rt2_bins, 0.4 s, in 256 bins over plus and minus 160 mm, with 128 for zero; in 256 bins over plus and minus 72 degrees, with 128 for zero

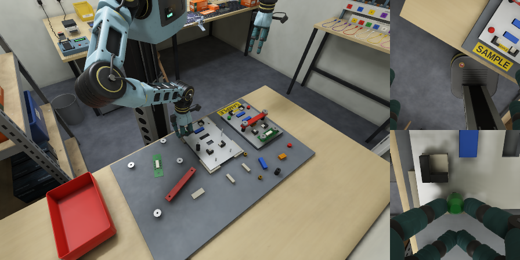R 253 -244 57, -3 -8 -100, 86 -50 2, 12, tips 19 -14 130, 19 15 131, -19 7 130, -19 -4 130. L 436 183 315, 0 0 -100, 0 -100 0, 112, tips 19 66 131, 19 -66 131, -19 -66 131, -19 66 131. Base. Camera 550 -733 716, -29 60 -75, 91 42 -1

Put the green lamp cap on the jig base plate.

0 128 128 122 128 128 128 255 128 128 128 128 128 128 128 128 128 128 128 128 128 128 128 128 128 128 0 128 128 128 128 128 128 128 128 128 128 128 128 128 128 128
